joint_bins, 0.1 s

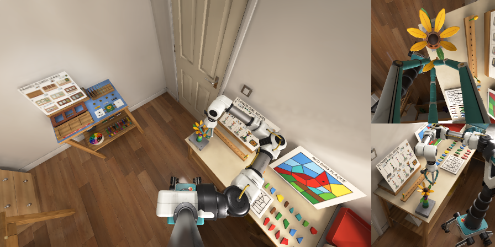R joints 84 49 -73 107 -86 102 -24, 444 -149 309, -5 6 -100, -13 -99 -5, 15, tips 0 -17 199, 6 4 197, -15 9 199. Torso joints 416. Base. Camera 52 -8 1154, 49 1 -87, 2 -100 0

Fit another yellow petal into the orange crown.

134 123 121 123 131 128 101 0 128 128 128 128 128 128 128 128 128 128 128 128 128
